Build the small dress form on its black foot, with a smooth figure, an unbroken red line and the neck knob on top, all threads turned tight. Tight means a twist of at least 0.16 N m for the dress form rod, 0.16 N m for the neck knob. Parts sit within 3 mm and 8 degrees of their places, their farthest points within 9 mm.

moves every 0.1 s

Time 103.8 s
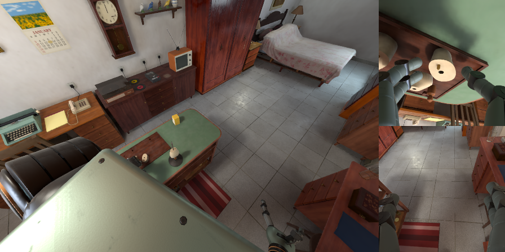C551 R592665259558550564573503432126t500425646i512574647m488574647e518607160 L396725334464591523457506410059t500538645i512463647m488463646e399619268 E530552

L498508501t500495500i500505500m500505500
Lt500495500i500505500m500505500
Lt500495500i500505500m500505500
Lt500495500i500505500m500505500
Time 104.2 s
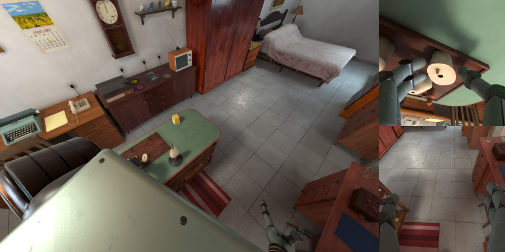C551 R592665259558550564573503432126t500425646i512574647m488574647e518607160 L395727334464591523457506410045t500532645i512469647m488469647e400619269 E530552

Lt500495500i500505500m500505500
Lt500495500i500505500m500505500
Lt500495500i500505500m500505500
Lt500496500i500505500m500505500
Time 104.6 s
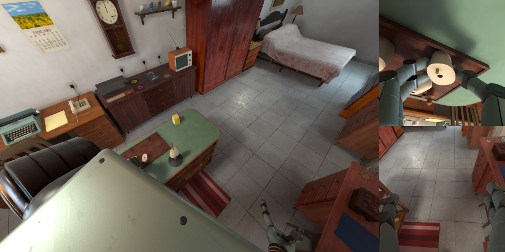C551 R592665259558550564573503432126t500425646i512574647m488574647e518607160 L395727334464591523457506410034t500526645i512475647m488475647e400619269 E530552

Lt500501500i500501500m500505500
Lm500501500
Lt500488497i500509498m500507498
Lt500476491i500518494m500515495
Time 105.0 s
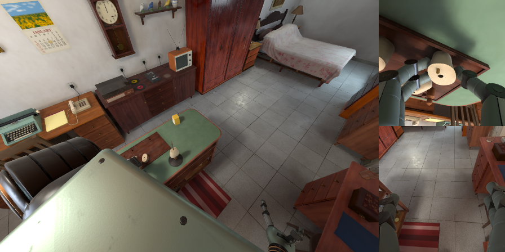C551 R592665259558550564573503432126t500425646i512574647m488574647e518607160 L395727334464591523457506410031t500525645i512476647m488478646e400619269 E530552

Lt500469486i500524491m500521492
Lt500471487m500522492
Li500525490m500523491
hold
L499500501
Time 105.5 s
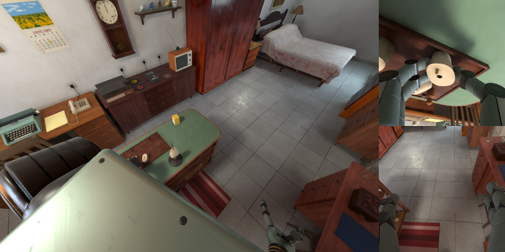C551 R592665259558550564573503432126t500425646i512574647m488574647e518607160 L395727334464591523457506410029t500523645i512477647m488478646e400619269 E530552

L500496501
L501489502500502500500
L504483503499505500500
L510477505499511500500
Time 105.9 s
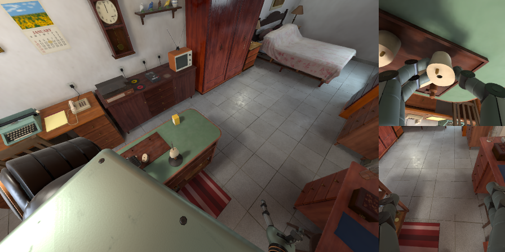C551 R592665259558550564573503432126t500425646i512574647m488574647e518607160 L396723334464590524455506411029t500523645i512477647m488478646e396617267 E530552

L517473507498517499500
L524471510498524499500
L529470512497529499500
L531470513497531499500
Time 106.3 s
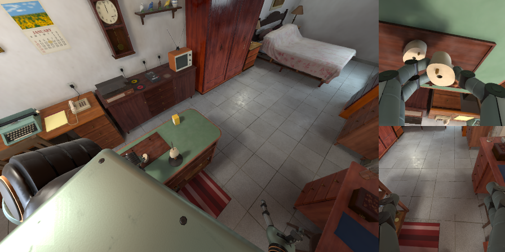C551 R592665260558550564573503432126t500425646i512574647m488574647e518607160 L406709338474592531429504430029t500523645i512477647m488478646e388610266 E530552

L532469514497531499500
L533468514498532499500
L533469513498532499500
L533469513498532499500
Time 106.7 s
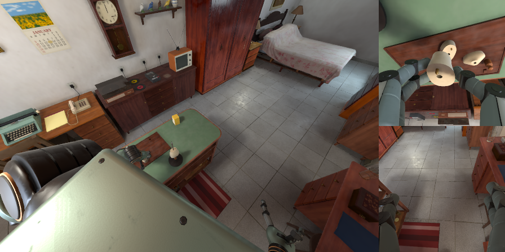C551 R592665259558550564573503432126t500425646i512574647m488574647e518607160 L420695343491593536405503468029t500523645i512477647m488478646e381602271 E530552

L533468513498532499500
L533467513498532499500
L532468512498532499500
L532467512498533499500
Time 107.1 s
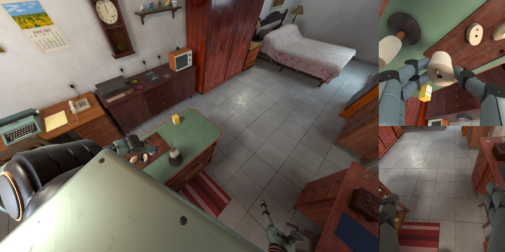C551 R592665259558550564573503432126t500425646i512574647m488574647e518607160 L435681348508594534401503513029t500523645i512477647m488478646e375592283 E530552

L531467511499532499500
L531467511499532498500
L531468510500532498500
L531470508501532497500
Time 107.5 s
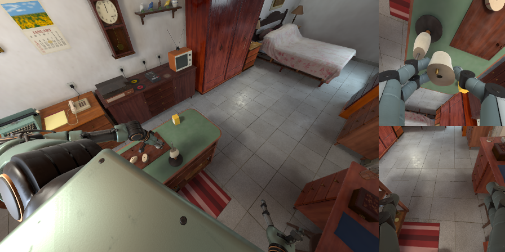C551 R592665259558550564573503432126t500425646i512574647m488574647e518607160 L449667352523594526417505556028t500523645i512477647m488478646e374581296 E530552

L530473505501532497500
L529479504502530496500
L528487503502527496500
L522496501502521496500
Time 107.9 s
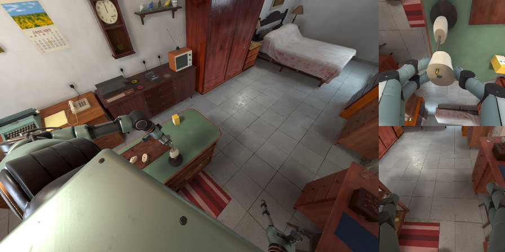C551 R592665259558550564573503432126t500425646i512574647m488574647e518606160 L463658354536592516447506585028t500523645i512477646m488478646e378588298 E530552

L515502500502514497500
L506505500501508498500
L500505500
hold
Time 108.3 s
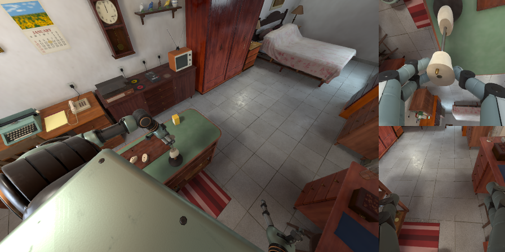C551 R592665259558550564573503432126t500425646i512574647m488574647e518606160 L467658354541590512459506591028t500523645i512477646m488478646e382597296 E530552

hold
hold
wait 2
L497501498
L496500498
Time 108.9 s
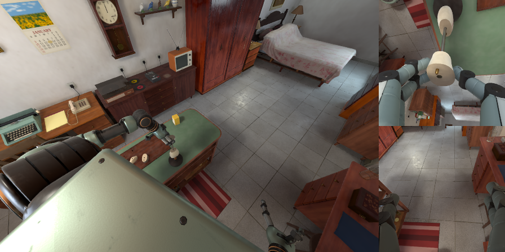C551 R592665259558550564573503432126t500425646i512574647m488574647e518606160 L467658354541590512459506591028t500523645i512477646m488478646e382597295 E530552

hold
hold
hold
L498502500499500500500
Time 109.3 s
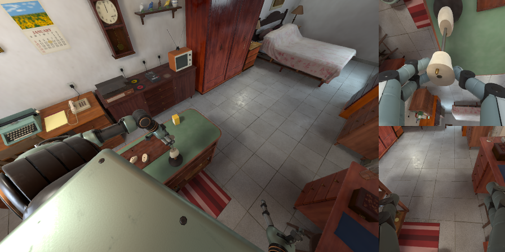C551 R592665259558550564573503432126t500425646i512574647m488574647e518606160 L467658354541590512459506591028t500523645i512477646m488478646e381596296 E530552

L498503500499499501500
L498505500498498501500
L498506500498498500500
L498508499
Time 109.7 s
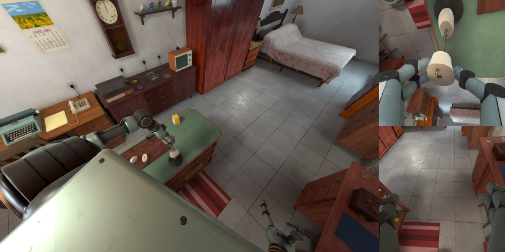C551 R592665259558550564573503432126t500425646i512574647m488574647e518606160 L467660354540591511456508590028t500523645i512477646m488478646e383599295 E530552

L498509499499499500500
L498508499
L498506500
L497504500
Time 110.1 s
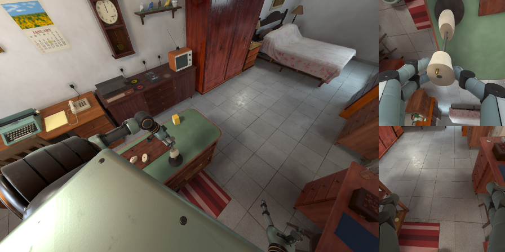C551 R592665259558550564573503432126t500425646i512574647m488574647e518606160 L467662354539591511456508589028t500523645i512477646m488478646e385602293 E530552

hold
hold
hold
L498504500t500470486i500527489m500526489
L498507500
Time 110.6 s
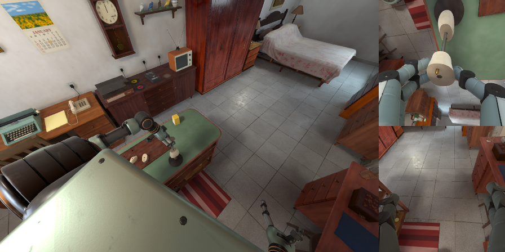C551 R592665259558550564573503432126t500425646i512574647m488574647e518606160 L467663354539591511456508589028t500523645i512477646m488478646e385602293 E530552

L499515499t500469486
L498523499
L498532500
L498538500
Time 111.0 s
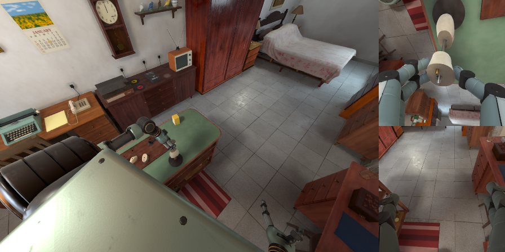C551 R592665259558550564573503432126t500425646i512574647m488574647e518606160 L467673354540591511456508589028t500523645i512477646m488478646e390609289 E530552

L498536500
L498531500
L498524500500499500500
L499517499
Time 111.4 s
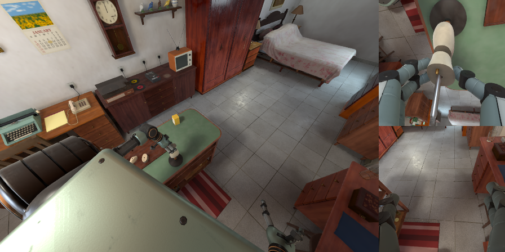C551 R592665259558550564573503432126t500425646i512574647m488574647e518606160 L467684354540591511455509589028t500523645i512477646m488478646e398616284 E530552

L499512500499500501500
L499510500
L500509501498500502500
L500508501498500503500
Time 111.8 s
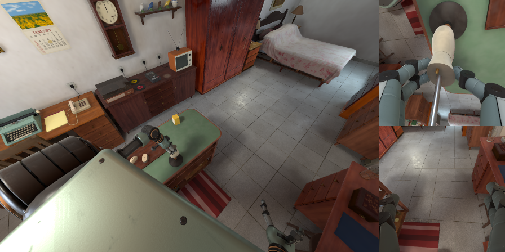C551 R592665259558550564573503432126t500425646i512574647m488574647e518607160 L467687354537592510455509589028t500523645i512477646m488478646e401619284 E530552

L500506501498500503500
L500507501498500502500
hold
hold
